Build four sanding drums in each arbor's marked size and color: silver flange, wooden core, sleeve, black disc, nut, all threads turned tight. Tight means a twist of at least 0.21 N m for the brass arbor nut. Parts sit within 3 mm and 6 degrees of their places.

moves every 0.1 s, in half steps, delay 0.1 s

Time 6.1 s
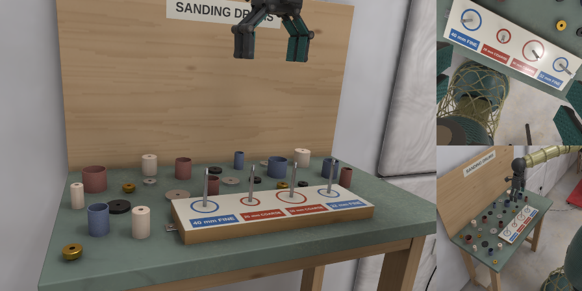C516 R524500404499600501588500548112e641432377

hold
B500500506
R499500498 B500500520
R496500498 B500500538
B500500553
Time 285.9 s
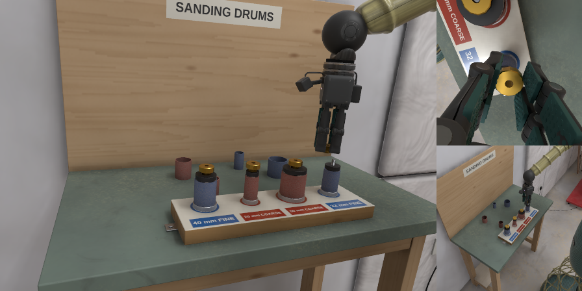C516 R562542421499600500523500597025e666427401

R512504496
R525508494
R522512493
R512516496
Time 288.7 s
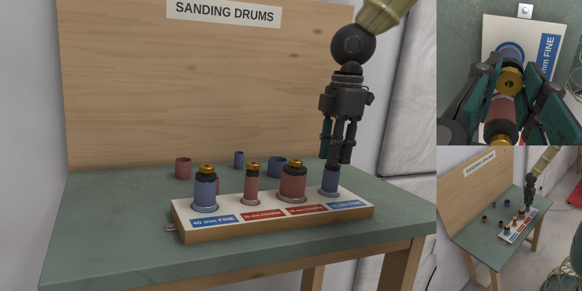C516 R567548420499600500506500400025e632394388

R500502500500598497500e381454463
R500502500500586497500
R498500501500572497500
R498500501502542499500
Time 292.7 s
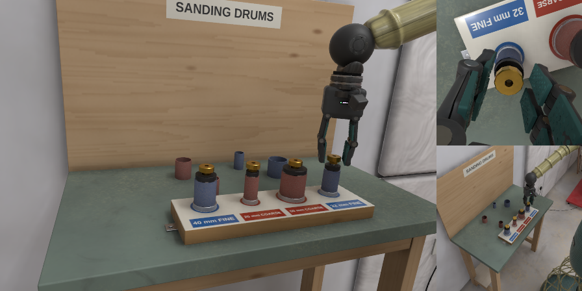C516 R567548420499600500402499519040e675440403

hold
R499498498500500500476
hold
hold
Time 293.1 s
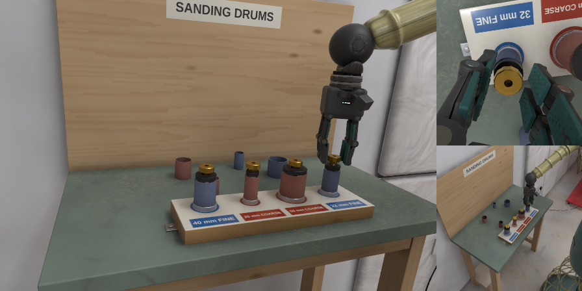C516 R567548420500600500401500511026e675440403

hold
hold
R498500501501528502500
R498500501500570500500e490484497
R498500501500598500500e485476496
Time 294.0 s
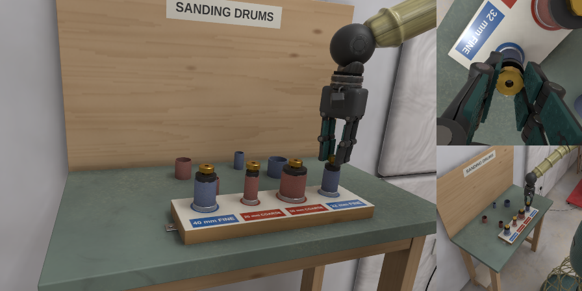C516 R567548420499600500440499580025e671434402

R498500501500606500500e477464492
R498500501500606500500e474462492
R498500501500606500500e469458491
R498500501500606500500e463454490
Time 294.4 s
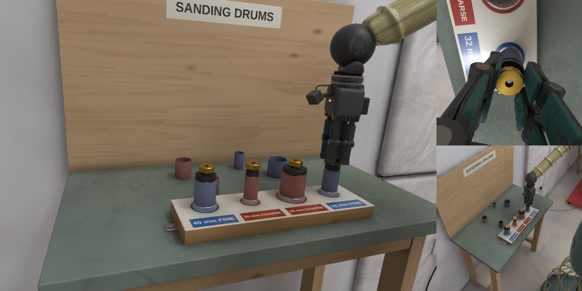C516 R567549420499600500524500597025e665423399

R498500501500608500500e459452488
R498500501499610498500e455450486
R498500501499610498500e451450484
R498500501500612500500e445446483
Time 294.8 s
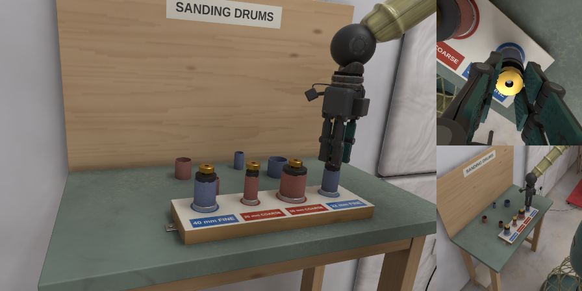C516 R567549420499600500586501550025e656413396

R498500501502612499500e440444482
R498498501499612498500
R498498501499612498500e425442475
R498498501500610497500e418442473
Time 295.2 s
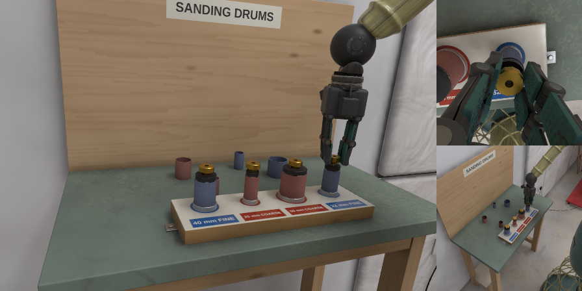C516 R567549420499600500595501470025e642401392

R498498501500612497500
R498498501500610497500e409448470
R500498500500612497500
R500498500500610497500e406458470
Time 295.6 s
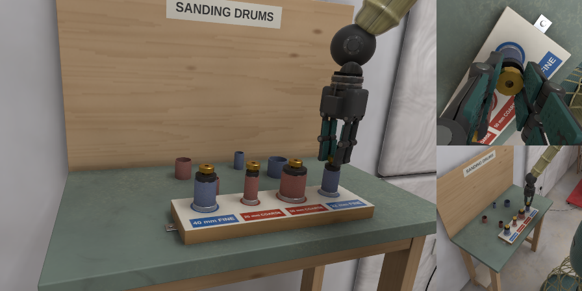C516 R567549420499600500542501409025e623390386

R500498500500610497500
R500498500499608498500e413472472
R500498500499596498500
R500498500499586498500
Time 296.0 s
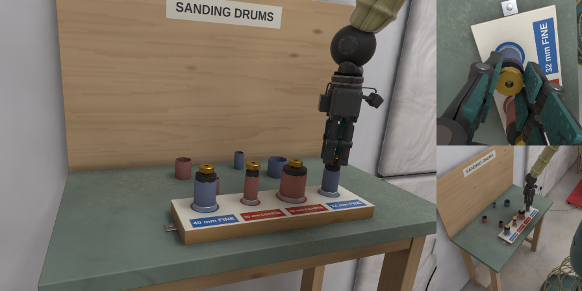C516 R567549420499600500472500404025e609385381

R500498500500566497500
R498498501500534497500
hold
hold
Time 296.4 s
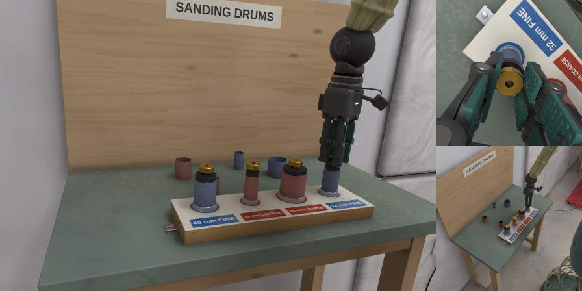C516 R567549420499600500431500428025e598383377

R501498502500498500515
hold
R500498500
hold
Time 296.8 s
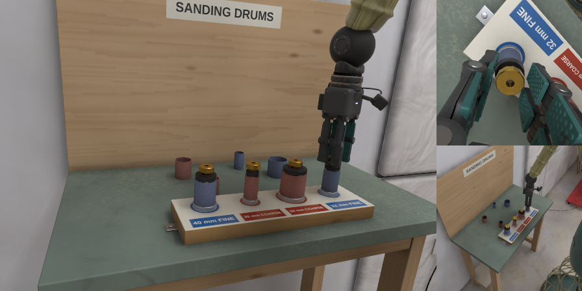C516 R567549420499600500431500428040e598383377

R499500498500494500500
R499500498500460500500
R500500500500420500500
R500500500500398500500e571514522
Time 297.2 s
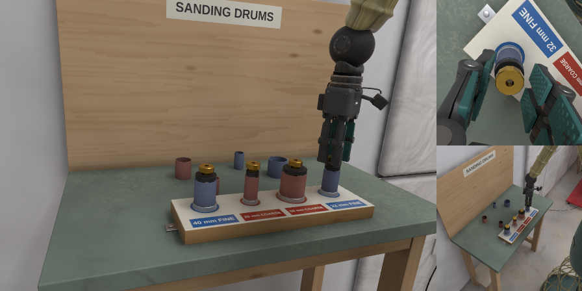C516 R567549420499600500448500415040e603384379

R500498500501394502500
R500498500501394502500e583526526
R499500498500394500500e587532528
R499500498500396500500
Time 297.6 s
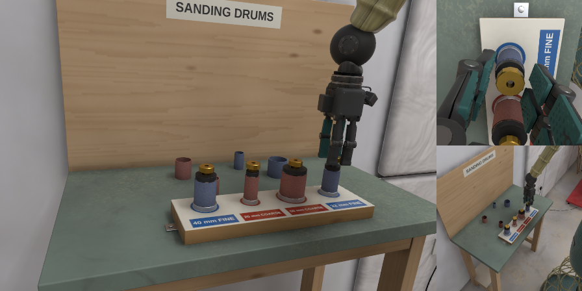C516 R567548420499600501524501403040e621389385

R500500500500394500500e588542529
R499500498500394500500e590548531
R499500498500394500500e584554530
R500500500500394500500
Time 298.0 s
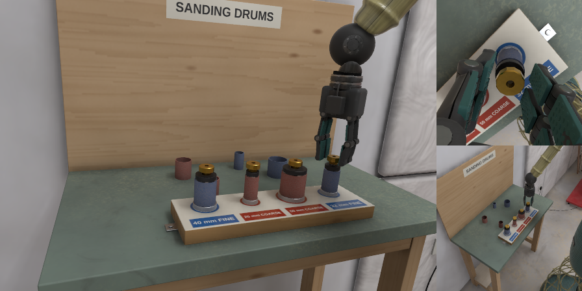C516 R567549420499600500586501450040e640400391

R500500500500394500500e572554524
R499500498500394500500e568556522
R499500498500394500500e560556521
R499500498500394500500
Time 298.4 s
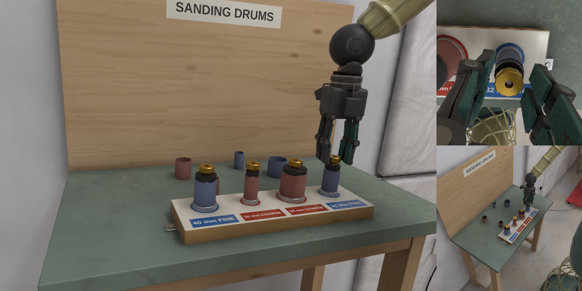C516 R567549420500600500596500527040e654412396

R497500500501394502500e546548516
R499498498501394502500e545552514
R500498497500394500500e539548513
R499500498500394500500e534546512
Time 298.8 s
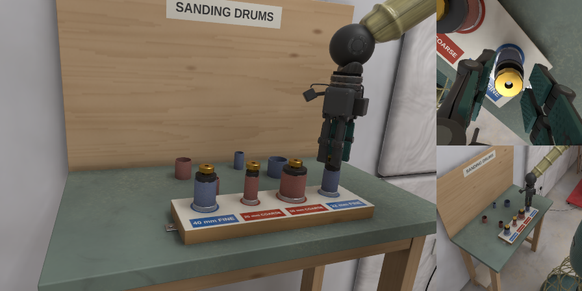C516 R567548420499600501548500588040e664422399

R497500500500394500500e531544512
R497500500500392500500e527542510
R500500500500394500500e526538508
R500500500501394502500e525536507
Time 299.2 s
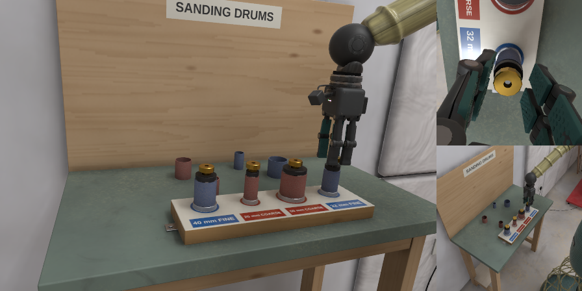C516 R567549420499600500470500596040e670431401

R499498498501394502500e522534506
R499500498502394499500e518534507
R499500498502398499500
R499500498500434500500
